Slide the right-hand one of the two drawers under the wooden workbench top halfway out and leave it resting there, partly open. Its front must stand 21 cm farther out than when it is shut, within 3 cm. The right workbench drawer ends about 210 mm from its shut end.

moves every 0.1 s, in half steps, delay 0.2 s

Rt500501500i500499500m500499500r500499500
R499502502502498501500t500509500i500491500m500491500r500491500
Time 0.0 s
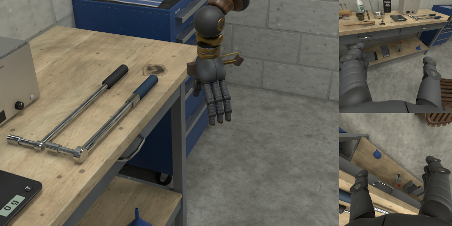C533 R521659509500600500536500407126t500425645i523574647m500574647r477574647e570548555 L523633283434530569573503568126t500576645i523426647m500426647r477426647e623601302

R496506499504498505500t500512500i500488500m500488500r500488500
R491514495507494508500t500511499i500489499m500489499r500489499 L502498501
R485522493510492513500t500508499i500490499m500490499r500490499
R480528490513490515500t500507500i500489500m500489500r500489500
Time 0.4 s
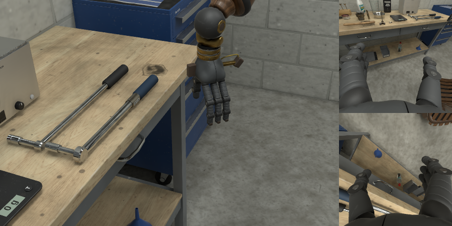C533 R519661508497600503539504408109t500436645i523562647m500562647r477562647e579562556 L523633283434530569573503568126t500576645i523426647m500426647r477426647e622601302

R476534489518486519500t500506500i500488500m500488500r500488500
R473538486522484524500t500507500i500488500m500488500r500488500
R471538488520484526500t500507500i500488500m500488500r500488500
R473536489520484526500t500508499i500488500m500488500r500488500
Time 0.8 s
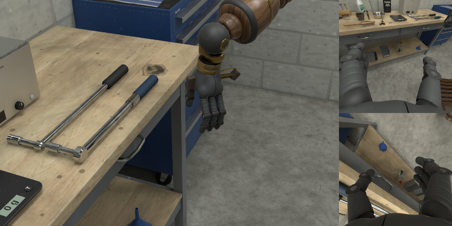C533 R514668506482597514546521414088t500443645i523548647m500548647r477548647e592591546 L523633283434530569573503568126t500576645i523426647m500426647r477426647e623601302

R475534490522484524500t500509499i500488500m500488500r500488500
R473534492522484524500t500510500i500488500m500488500r500488500
R473532492522484527500t500511500i500494500m500494500r500494500
R475530493522484527500t500511500i500495500m500495500r500495500
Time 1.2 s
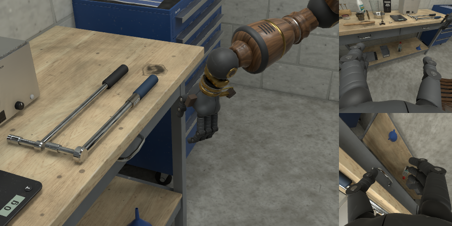C533 R507676504463589525550542425065t500452645i523534647m500534647r477534647e602608531 L523633283434530569573503568126t500576645i523426647m500426647r477426647e623601302

R476528494520482526500t500511500i500496500m500496500r500496500
R478526496522482524500t500512500
R480526497522484524500t500504500
R477524497520484526500
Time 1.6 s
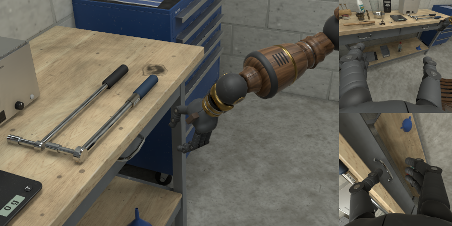C533 R501682503444576533549563440047t500464645i523529647m500529647r477529647e609617519 L523633283434530569573503568126t500576645i523426647m500426647r477426647e623601302

R478522498520482526500t500502500i500499500m500499500r500499500
R480520500522482524500t500512498i500494499m500494499r500494499
R482518501522484524500t500505500i500499500m500499500r500499500
R482516501519484525500i500501500m500501500r500501500
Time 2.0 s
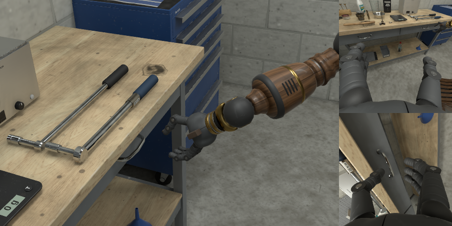C533 R495687503427558536542580458041t500468645i523527646m500527646r477527646e613622510 L523633283434530569573503568126t500576645i523426647m500426647r477426647e623601302

R482516501519484525500
R482514501522484524500
R483510502520484523500
R485508503518484522500
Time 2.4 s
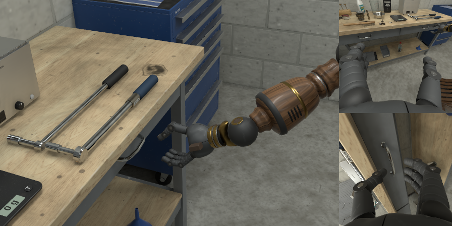C533 R491690503414537534530592476039t500471645i523527646m500527646r477527646e612624504 L523633283434530569573503568126t500576645i523426647m500426647r477426647e623601302

R488506503517486518500
R490504503513490515500
R493502502509492512500
R496500499505494506500
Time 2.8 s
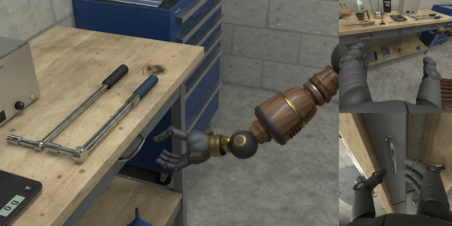C533 R488692504406521528519598490039t500471645i523527646m500527646r477527646e608625501 L523633283434530569573503568126t500576645i523426647m500426647r477426647e623601302

hold
hold
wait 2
R493500502t500504500i500496500m500496500r500496500
R482502507t500505500i500495500m500495500r500495500
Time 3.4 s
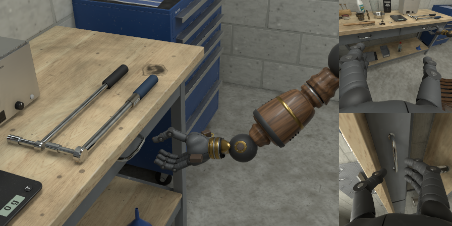C533 R487692503405517526516598493039t500471645i523527646m500527646r477527646e606626500 L523633283434530569573503568126t500576645i523426647m500426647r477426647e623601302

R468504508t500501500i500500501m500500501r500500501
R460508509t500507498i500497499m500497499r500497499
R456508511t500501500i500499500m500499500r500499500
R456506511t500506498i500496499m500496499r500496499
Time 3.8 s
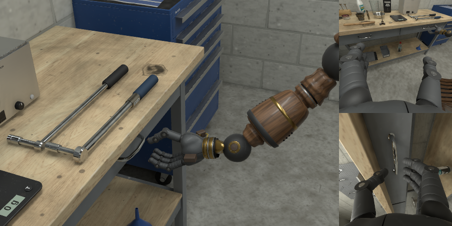C533 R481693505405517526516598493033t500474645i523525647m500525647r477525647e600626499 L523633283434530569573503568126t500576645i523426647m500426647r477426647e623601302

R463506512t500510497i500494499m500494499r500494499
R473506509t500499500i500501500m500501500r500501500
R482502504t500496502i500501501m500501501r500501501
R489500501
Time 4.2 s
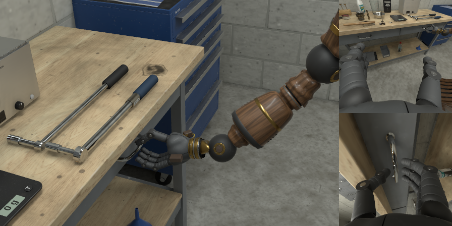C533 R473695508405517526516598493021t500481643i523520646m500520646r477520646e590625497 L523633283434530569573503568126t500576645i523426647m500426647r477426647e623601302

Rt500497501
R499500502
hold
hold
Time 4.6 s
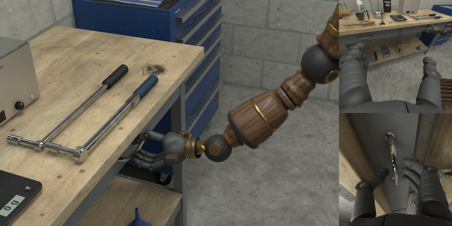C533 R471695508405517526516598493029t500476645i523522647m500522647r477522647e588625496 L523633283434530569573503568126t500576645i523426647m500426647r477426647e623601302

Rt500504500i500495500m500495500r500495500
Rt500505500i500494500m500494500r500494500
Ri500494500m500494500r500494500
Rt500505500i500494500m500494500r500494500
Rt500505500i500494500m500494500r500494500
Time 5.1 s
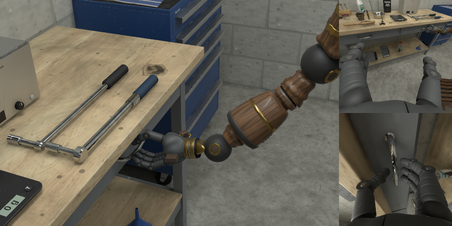C533 R471695508405517526516598493020t500480645i523517647m500517647r477517647e588625496 L523633283434530569573503568126t500576645i523426647m500426647r477426647e623601302

Ri500494500m500494500r500494500
Rt500505500i500494499m500494499r500494499
Rt500505500i500494499m500494499r500499499
Rt500505500i500494500m500494500
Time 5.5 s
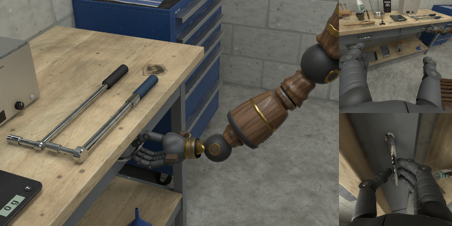C533 R471695508405518526516598493009t500484645i523511647m500511647r477512647e588625496 L523633283434530569573503568126t500576645i523426647m500426647r477426647e623601302

Rt500505500m500500499
Rt500504498i500498499m500497498r500496499
Rt500514493i500493496m500491496r500490497
Rt500523487i500488493m500485494r500484494
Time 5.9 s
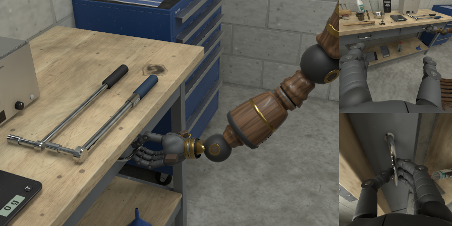C533 R471695508405517526516598493003t500488645i523507647m500509647r477512647e588625496 L523633283434530569573503568126t500576645i523426647m500426647r477426647e623601302

Rt500525485i500486493m500484493r500483493
R507498498m500485493r500483493
R515500494t500522487r500483492
R525500491t500519489i500489495m500487494r500483492
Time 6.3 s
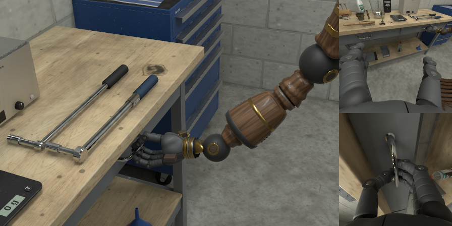C533 R470695508405517526516598493000t500494642i523503645m500504645r477509646e588625496 L523634283434531569573503568126t500576645i523426647m500426647r477426647e623601302

R539500485
R556500477t500521487m500488494r500485493
R575500469
R584500464
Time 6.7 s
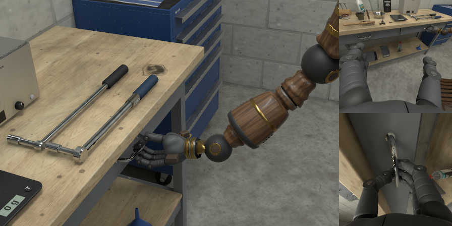C533 R474695507405517527516598493000t500494642i523502645m500504645r477508646e592626497 L523634283434531569573503568126t500576645i523426647m500426647r477426647e623601302

R583500465
R577500469t500518489m500485493
R573500471i500495498
R572500470r500491496
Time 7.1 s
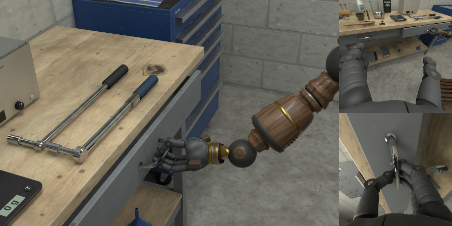C533 R490695499405518527516598493000t500499640i523496642m500508647r477503644e608627497 L524633283434530569573503568126t500576645i523426647m500426647r477426647e623601302

R575500469
R577498469m500481491r500491496
R572498470t500517489
R564500473
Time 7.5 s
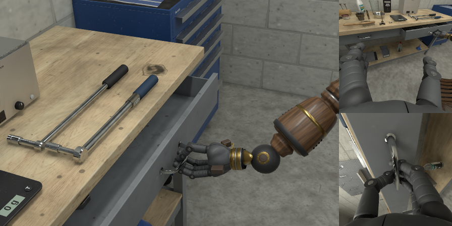C533 R505695493405518527516598493000t500499640i523496642m500509647r477503644e620626495 L523633283434530569573503568126t500576645i523426647m500426647r477426647e623601302

R553500478r500491496
R542500482
R530498488
R521498493
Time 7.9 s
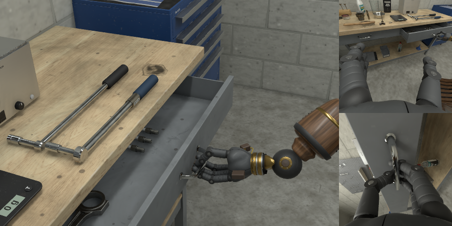C533 R515695488405518527516598493000t500499640i523495642m500509648r477501644e629625492 L523633283434530569573503568126t500576645i523426647m500426647r477426647e623601302

hold
Rr500491496
R507500498
hold
Rt500513493m500485494r500493497
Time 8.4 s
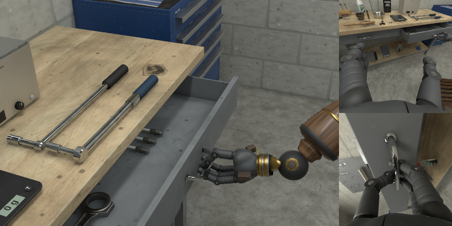C533 R517695488405517526516598493000t500499640i523495642m500509648r477501644e630624492 L523633283434530569573503568126t500576645i523426647m500426647r477426647e623601302

Rt500504498i500499500m500495498r500498499
R504498498t500499500i500501500m500501500r500501500
R503498500t500498500i500502500m500502500r500502500
R502498501t500497500i500504500m500502500r500503500
R500500500t500496499i500504500m500503499r500504499
R500500500t500485502i500516502m500510499r500513500
R508498499t500475504i500528504m500516499r500523502
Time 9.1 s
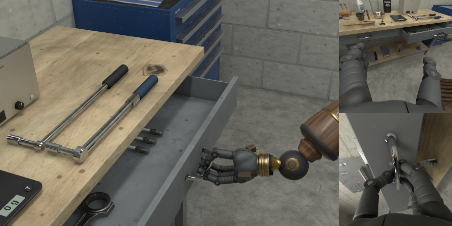C533 R517695488405517526516598493000t500497641i523498642m500512648r477505645e630624492 L523633283434530569573503568126t500576645i523426647m500426647r477426647e623601302

R518494496t500468504i500533504m500522499r500529502
R535488491498500496500t500466502i500533502m500525499r500530501
R548482487497500490500t500467501i500528502m500527500r500528501
R555474487492500481500t500478500i500523500m500520500r500521500
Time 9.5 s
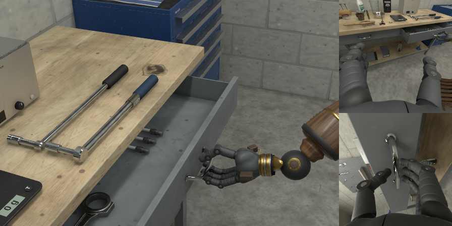C533 R520694487405518526517598493041t500472645i523526646m500530647r477529647e635623492 L523634283434530569573503568126t500576645i523426647m500426647r477426647e623601302

R557466489488500473500
R554460489489500471500t500494499
R550458488488500473500
R543456490487500475500t500498500
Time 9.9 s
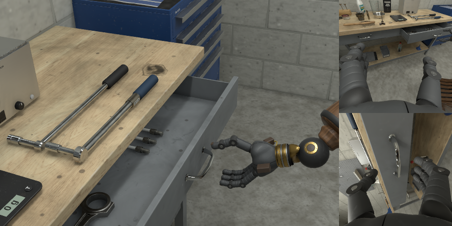C533 R532688484410535525533593486089t500446645i523552647m500553647r477553647e650615495 L523633283434530569573503568126t500576645i523426647m500426647r477426647e623601302

R537456491490500477500
R528466494493500482500
R517478498496500489500
R508490499498498493500
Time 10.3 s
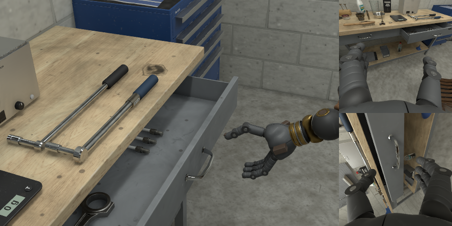C533 R542679481418553521549584478092t500444645i523554647m500554647r477554647e660607498 L523633283434530569573503568126t500576645i523426647m500426647r477426647e623601302

hold
hold
hold
hold
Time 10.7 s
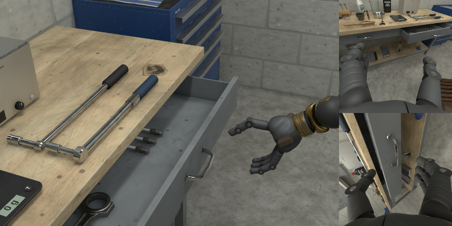C533 R543677481420557520553582477092t500444645i523554647m500554647r477554647e661606499 L523633283434530569573503568126t500576645i523426647m500426647r477426647e623601302

R500498500
hold
hold
hold
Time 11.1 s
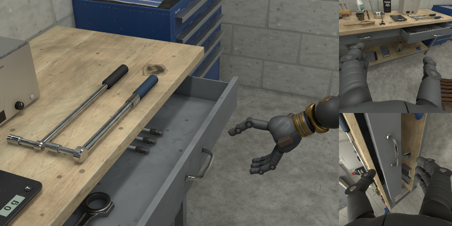C533 R543677481420557520553582477092t500444645i523554647m500554647r477554647e661606499 L523633283434530569573503568126t500576645i523426647m500426647r477426647e623601302

hold
hold
hold
hold
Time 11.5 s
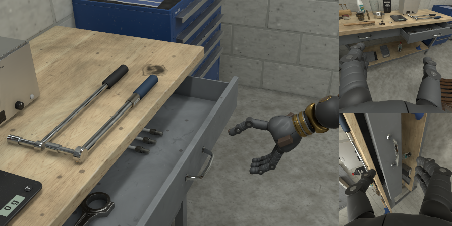C533 R543677481420557520553582477092t500444645i523554647m500554647r477554647e661606499 L523633283434530569573503568126t500576645i523426647m500426647r477426647e623601302

done
